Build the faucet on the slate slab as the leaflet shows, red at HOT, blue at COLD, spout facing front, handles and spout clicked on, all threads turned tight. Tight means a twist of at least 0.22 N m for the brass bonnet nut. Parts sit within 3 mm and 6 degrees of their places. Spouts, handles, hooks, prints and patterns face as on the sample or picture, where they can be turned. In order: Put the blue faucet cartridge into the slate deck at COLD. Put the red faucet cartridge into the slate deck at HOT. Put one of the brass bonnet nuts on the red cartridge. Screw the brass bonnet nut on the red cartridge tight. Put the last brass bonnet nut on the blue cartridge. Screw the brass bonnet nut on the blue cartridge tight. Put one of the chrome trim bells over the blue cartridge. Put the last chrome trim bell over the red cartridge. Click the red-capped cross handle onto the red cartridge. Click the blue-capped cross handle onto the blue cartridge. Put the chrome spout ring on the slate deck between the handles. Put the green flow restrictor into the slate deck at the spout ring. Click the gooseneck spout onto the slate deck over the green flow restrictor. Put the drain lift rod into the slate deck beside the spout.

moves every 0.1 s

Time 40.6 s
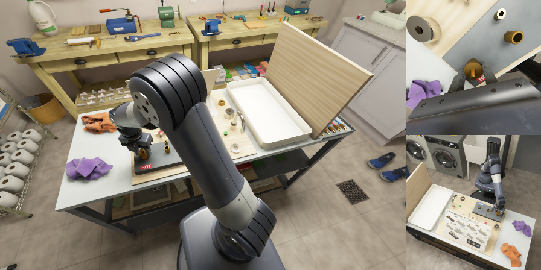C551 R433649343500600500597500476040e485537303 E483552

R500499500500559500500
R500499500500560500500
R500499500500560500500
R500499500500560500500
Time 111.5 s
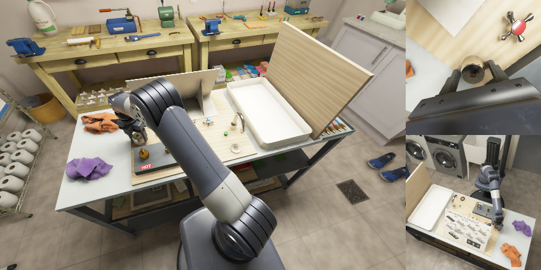C551 R418660372500600500598500478069e472560322 E483552

hold
hold
hold
hold
hold
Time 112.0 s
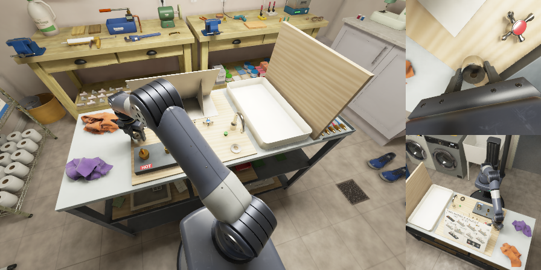C551 R417660372500600500598500478051e472560322 E483552

R502497499500500500495
R502491498
R503482496
R505470492
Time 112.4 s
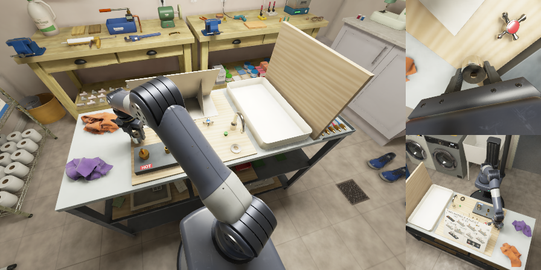C551 R418655371500600500598500478051e473558320 E483552

R507461488
R510454482
R514454476
R519463467
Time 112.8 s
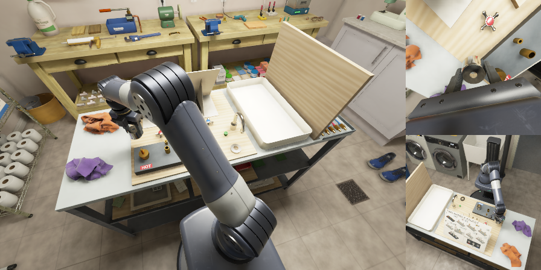C551 R423636363500600500598500478051e480545312 E483552

R523476460500500500500
R524489458
R522498463
R516503472500501500500
